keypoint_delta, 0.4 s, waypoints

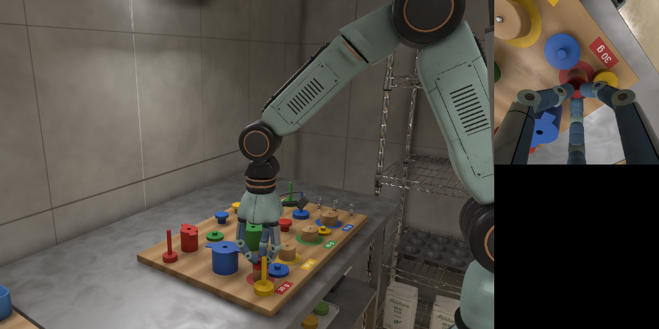R 29 402 738, 1 100 0, -32 0 -95, 9, tips 0 -12 146, 12 6 146, -10 6 146. Base. Camera 477, 0 26 97, 100 0 0

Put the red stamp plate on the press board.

R500500500503500508497500492t500495500i504502500m496502500 B500500500
